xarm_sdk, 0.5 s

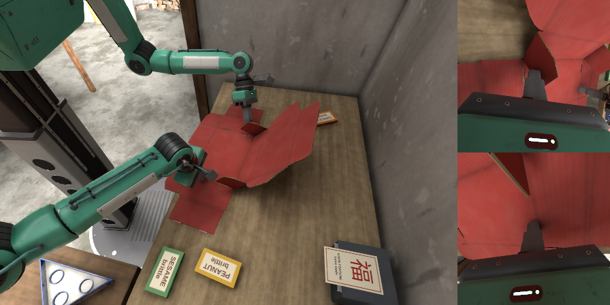R 399 -90 15, 17 27 -95, -30 -90 -31, 0. L 544 114 53, 14 -57 -81, -39 -78 49, 0. Base. Camera 534 -483 633, -7 62 -78, 100 7 -3
right.set_servo_cartesian([399.4, -89.8, 15.2, -161.6, -4.3, -19.5])
right.set_gripper_position(0)
left.set_servo_cartesian([543.7, 113.9, 53.4, 148.8, -19.6, -15.2])
left.set_gripper_position(0)
base.move(0.0, 0.0, 0.0)

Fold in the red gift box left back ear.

right.set_servo_cartesian([397.7, -89.0, 3.7, -161.8, -3.8, -19.4])
left.set_servo_cartesian([543.6, 74.6, 45.9, 151.1, -19.5, -15.1])
base.move(0.0, 0.1, 0.0)
